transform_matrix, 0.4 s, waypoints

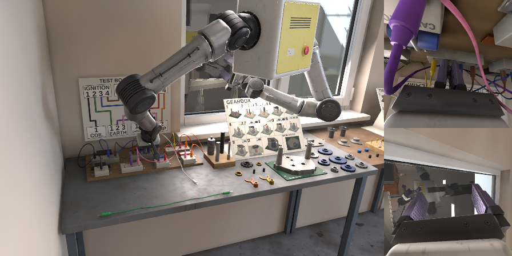R 283 -63 1185, 85 20 48, -52 38 76, 94. L 432 300 820, 50 -24 -83, 44 90 0, 9. Base. Camera -616 1082 1411, 65 -67 -35, -71 -70 3
right matrix: 0.034 -0.518 0.855 0.283 0.902 0.384 0.196 -0.063 -0.430 0.764 0.480 1.185; gripper: 0.094
left matrix: -0.747 0.436 0.502 0.432 0.363 0.900 -0.241 0.300 -0.557 0.002 -0.830 0.820; gripper: 0.009
base: 0.000 0.000 0.000

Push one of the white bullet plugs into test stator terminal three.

right matrix: 0.034 -0.518 0.855 0.283 0.902 0.385 0.197 -0.063 -0.431 0.764 0.480 1.185
left matrix: -0.753 0.433 0.496 0.429 0.364 0.901 -0.235 0.301 -0.548 0.004 -0.836 0.808; gripper: 0.000
